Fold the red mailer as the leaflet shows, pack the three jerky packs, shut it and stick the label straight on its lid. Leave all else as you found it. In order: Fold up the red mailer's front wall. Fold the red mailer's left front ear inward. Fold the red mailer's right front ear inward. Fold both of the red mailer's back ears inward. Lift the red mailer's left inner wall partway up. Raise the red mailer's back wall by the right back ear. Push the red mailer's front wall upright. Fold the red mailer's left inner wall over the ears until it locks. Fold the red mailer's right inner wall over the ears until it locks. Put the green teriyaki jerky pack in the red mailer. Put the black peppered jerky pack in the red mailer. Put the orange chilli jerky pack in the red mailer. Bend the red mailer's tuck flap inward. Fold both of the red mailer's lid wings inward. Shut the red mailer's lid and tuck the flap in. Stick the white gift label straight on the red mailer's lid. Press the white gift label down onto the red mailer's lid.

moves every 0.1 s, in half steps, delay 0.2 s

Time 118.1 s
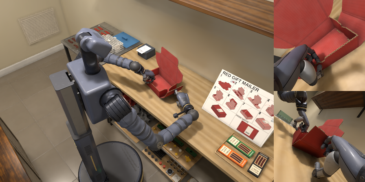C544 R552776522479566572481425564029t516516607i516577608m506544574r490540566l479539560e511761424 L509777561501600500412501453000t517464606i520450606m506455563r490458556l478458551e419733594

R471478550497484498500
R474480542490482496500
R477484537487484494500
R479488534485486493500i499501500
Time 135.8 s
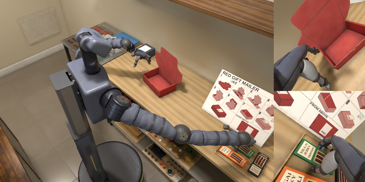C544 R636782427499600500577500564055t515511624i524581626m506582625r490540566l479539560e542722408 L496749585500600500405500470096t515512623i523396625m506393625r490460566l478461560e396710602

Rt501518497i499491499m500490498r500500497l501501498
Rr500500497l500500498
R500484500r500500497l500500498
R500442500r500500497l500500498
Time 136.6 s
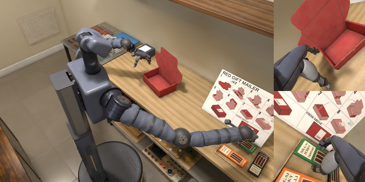C544 R635769428500600500577500564052t515513624i524581625m506581625r490540559l479540554e540722403 L496749585500600500405500470096t515512623i523396625m506393625r490460566l478461560e396710602

R428486570r499501499l500501498
R423496574502502501500
R424494573502504501500
R424494573r500501499
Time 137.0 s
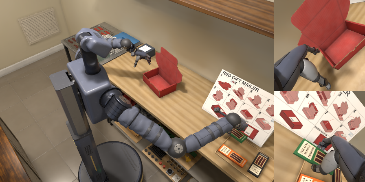C544 R621761441500600500578500562052t515513624i524581625m506581625r490541557l478541552e534725392 L496749585500600500405500470096t515512623i523396625m506393625r490460566l478461560e396710602

R424494573500504500500
R425494575
R426494574501502503500
R424496573501504503500
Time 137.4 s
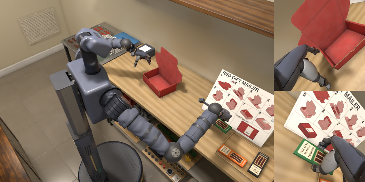C544 R604760457501600500580500560052t515513624i524581625m506581625r490542556l478542551e530729388 L496749585500600500405500470096t515512623i523396625m506393625r490460566l478461560e396710602

R424496573
R426494574500502500500
R426492574500504500500
R426494574
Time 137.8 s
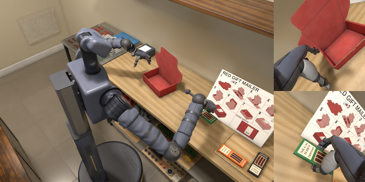C544 R588759473500600500582500558052t515513624i524581625m506581625r490542556l478542551e529734392 L496749585500600500405500470096t515512623i523396625m506393625r490460566l478461560e396710602

R424494573500502500500
R424494573499504502500
R426494574
R426494574500502500500
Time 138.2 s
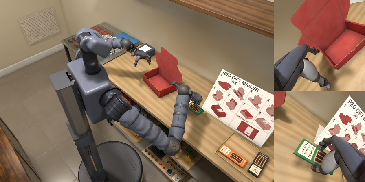C544 R571758489500600500583500556052t515513624i524581625m506581625r490542556l478542551e530740402 L496749585500600500405500470096t515512623i523396625m506393625r490460566l478461560e396710602

R427496575500504500500
R432498578
R438500584500502500500e495508587
R444502590e493504590
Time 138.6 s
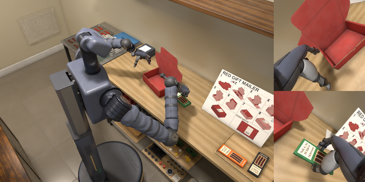C544 R555757506500600500585500553052t515513624i524581625m506581625r490542556l478542551e530745418 L496749585500600500405500470096t515512623i523396625m506393625r490460566l478461560e396710602

R450506591500502500500e488502591
R455508595e490490588
R458508597502502501500e497476583
R461508596e490476584
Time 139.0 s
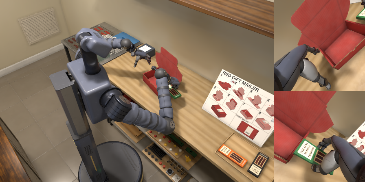C544 R543758526500600499586500552052t515513624i524581625m506581625r490542556l478542551e528746438 L496750585500600500405500470096t515512623i523396625m506393625r490460566l478461560e396710602

R461508596e475482586
R460508595500502500500e468482586
R460510595e477466582
R461510596e489444578
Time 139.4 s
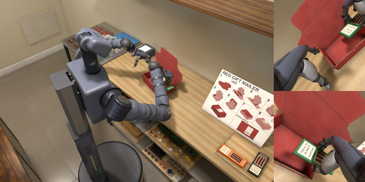C544 R534760547499600500586501551052t515513624i524581625m506581625r490542556l478542551e525741457 L496749585500600500405500470096t515512623i523396625m506393625r490460566l478461560e396710602

R468506581e492442566
R483502542503502499500e495468535
hold
hold
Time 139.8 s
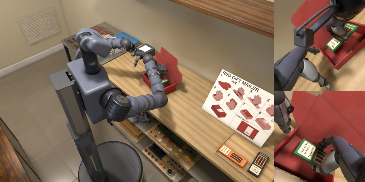C544 R527762566500600499587501550052t515513624i524581625m506581625r490542556l478542551e521731475 L496750586500600500405500470096t515512623i523396625m506393625r490460566l478461560e396710602

hold
R500500500
hold
R499500502
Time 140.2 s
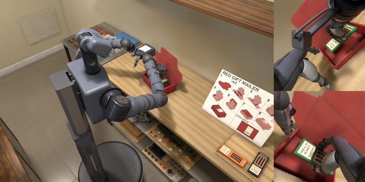C544 R527762566500600500587500549052t515513624i524581625m506581625r490542556l478542551e521730475 L496749585500600500405500470096t515512623i523396625m506393625r490460566l478461560e396710602

hold
hold
hold
R500534500e506498494
R500570500e510496492
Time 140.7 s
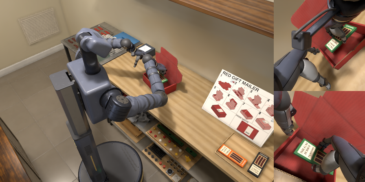C544 R527762566500600500587500549052t515513624i524581625m506581625r490542556l478542551e521730476 L496749585500600500405500470096t515512623i523396625m506393625r490460566l478461560e396710602

R503580499e510496492
R503574499e507494497
R501556498e504496500
R498534499t500514498i500493499m500493499e502498501
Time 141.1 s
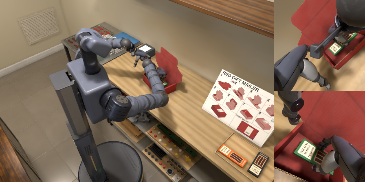C544 R527774567500600500587500550052t515513624i524581625m506581625r490542556l478542551e522729474 L496750585500600500405500470096t515512623i523396625m506393625r490460566l478461560e396710602

R498514499t500505500i500498500m500498500
R500504500t500499500i500501500m500501500
Rt500498500i500502500m500502500
R500502500t500497500i500503500m500503500
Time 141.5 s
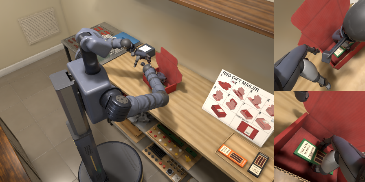C544 R527783566500600500587500549053t515513624i524581625m506581625r490542556l478542551e522729474 L496749585500600500405500470096t515512623i523396625m506393625r490460566l478461560e396710602

Rt500496500i500504500m500504500
Rt500495500i500504500m500504500r500500503l500498504
Rt500497500r500499504l500499503
Rr500500505l501498506
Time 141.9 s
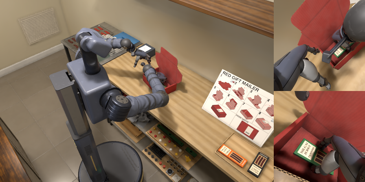C544 R527783566500600500587500549062t515508624i524585625m506585625r490542556l478542551e522729474 L496750585500600500405500470096t515512623i523396625m506393625r490460566l478461560e396710602

Rr500500504
Rr500500503l500500503
R499500497r500500502l500500502
Rr500500502l500500502
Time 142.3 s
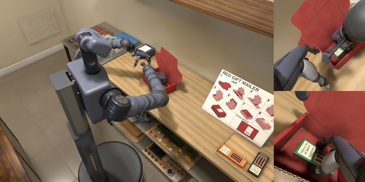C544 R527783566500600500587500549066t515506624i524587625m506587625r490542562l479539557e522729474 L496749585500600500405500470096t515512623i523396625m506393625r490460566l478461560e396710602

hold
Rr500499501
Rr500499501
hold
R500474500r500499501e512476503
R500428500e527448505
